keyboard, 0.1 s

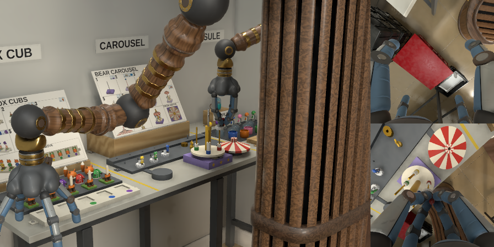R 155 507 1992, 0 100 0, 70 0 -72, 11, tips 0 -16 179, 15 1 179, 1 15 180, -13 0 179. L -372 587 1178, 0 100 0, 76 0 65, 195, tips 0 110 179, 110 0 179, 0 -110 179, -110 0 179. Base. Camera 1487, 0 25 97, 100 0 0

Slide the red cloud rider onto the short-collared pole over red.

R> f8 w1 l1 x11
